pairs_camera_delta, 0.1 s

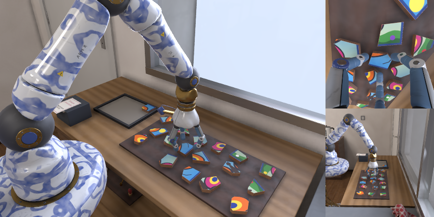R 78 124 838, 2 86 51, 81 -31 50, 59, tips 0 -37 147, 32 19 147, -32 19 147. Base. Camera 576, -2 -86 -51

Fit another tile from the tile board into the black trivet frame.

position x=+0 y=+5 z=+3 thumb thumb_x=+0 thumb_y=+0 thumb_z=+0 index index_x=+0 index_y=-1 index_z=+0 middle middle_x=+0 middle_y=+0 middle_z=+0
